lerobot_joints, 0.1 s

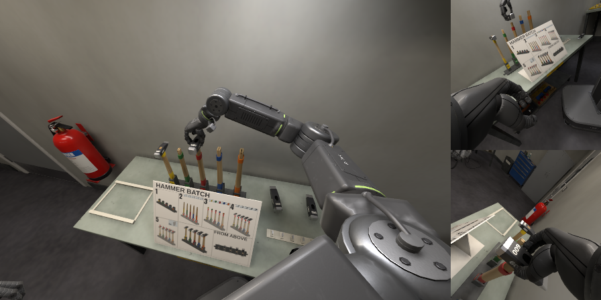R joints 72 42 -63 95 79 -68 -4, 573 -118 374, 0 0 -100, 62 78 0, 24, tips 13 20 105, 20 56 106, 5 56 106, -8 35 48, -18 34 44. L joints 16 90 -44 87 136 -67 -71, 342 444 236, -34 -18 -92, -57 82 4, 23, tips 13 -21 105, 20 -58 105, 5 -57 105, -8 -34 55, -18 -33 49. Torso joints 808. Base. Head -25 44. Camera 129 -33 761, 65 -31 -70, -43 -90 0
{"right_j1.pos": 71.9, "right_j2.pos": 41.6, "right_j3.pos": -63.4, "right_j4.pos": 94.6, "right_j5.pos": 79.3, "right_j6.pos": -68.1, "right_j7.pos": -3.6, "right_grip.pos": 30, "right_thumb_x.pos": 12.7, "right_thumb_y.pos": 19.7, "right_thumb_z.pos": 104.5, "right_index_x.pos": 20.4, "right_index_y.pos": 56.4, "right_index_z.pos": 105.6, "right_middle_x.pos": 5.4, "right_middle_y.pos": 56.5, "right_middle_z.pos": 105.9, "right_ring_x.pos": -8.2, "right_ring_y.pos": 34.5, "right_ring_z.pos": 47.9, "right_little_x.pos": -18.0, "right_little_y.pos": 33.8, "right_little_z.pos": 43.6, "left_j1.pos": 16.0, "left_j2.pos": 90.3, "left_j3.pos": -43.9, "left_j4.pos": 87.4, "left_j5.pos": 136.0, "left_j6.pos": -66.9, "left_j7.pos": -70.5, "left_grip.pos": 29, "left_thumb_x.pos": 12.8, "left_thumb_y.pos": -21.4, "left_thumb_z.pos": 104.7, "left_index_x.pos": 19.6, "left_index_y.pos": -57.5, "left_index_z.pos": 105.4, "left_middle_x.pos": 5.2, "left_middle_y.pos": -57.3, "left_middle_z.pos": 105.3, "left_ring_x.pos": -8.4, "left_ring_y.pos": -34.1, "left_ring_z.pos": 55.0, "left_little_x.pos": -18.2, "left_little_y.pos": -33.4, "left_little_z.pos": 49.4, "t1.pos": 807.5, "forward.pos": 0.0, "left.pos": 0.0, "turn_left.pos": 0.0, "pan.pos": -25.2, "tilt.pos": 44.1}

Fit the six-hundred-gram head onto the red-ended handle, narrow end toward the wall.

{"right_j1.pos": 71.3, "right_j2.pos": 41.5, "right_j3.pos": -63.4, "right_j4.pos": 94.3, "right_j5.pos": 79.8, "right_j6.pos": -67.7, "right_j7.pos": -5.1, "right_grip.pos": 12, "right_thumb_x.pos": 14.7, "right_thumb_y.pos": 42.2, "right_thumb_z.pos": 97.4, "right_index_x.pos": 18.9, "right_index_y.pos": 44.6, "right_index_z.pos": 101.5, "right_middle_x.pos": 4.7, "right_middle_y.pos": 44.6, "right_middle_z.pos": 101.2, "right_ring_x.pos": -8.4, "right_ring_y.pos": 34.2, "right_ring_z.pos": 48.5, "right_little_x.pos": -17.7, "right_little_y.pos": 33.9, "right_little_z.pos": 43.6, "left_j1.pos": 16.0, "left_j2.pos": 90.4, "left_j3.pos": -44.0, "left_j4.pos": 87.4, "left_j5.pos": 136.2, "left_j6.pos": -66.8, "left_j7.pos": -70.7, "left_grip.pos": 29, "left_thumb_x.pos": 12.7, "left_thumb_y.pos": -21.5, "left_thumb_z.pos": 104.7, "left_index_x.pos": 19.6, "left_index_y.pos": -57.7, "left_index_z.pos": 105.4, "left_middle_x.pos": 5.2, "left_middle_y.pos": -56.6, "left_middle_z.pos": 105.2, "left_ring_x.pos": -8.5, "left_ring_y.pos": -34.3, "left_ring_z.pos": 54.9, "left_little_x.pos": -18.0, "left_little_y.pos": -33.5, "left_little_z.pos": 49.0, "t1.pos": 807.8, "forward.pos": 0.0, "left.pos": 0.0, "turn_left.pos": 0.0, "pan.pos": -25.2, "tilt.pos": 44.1}
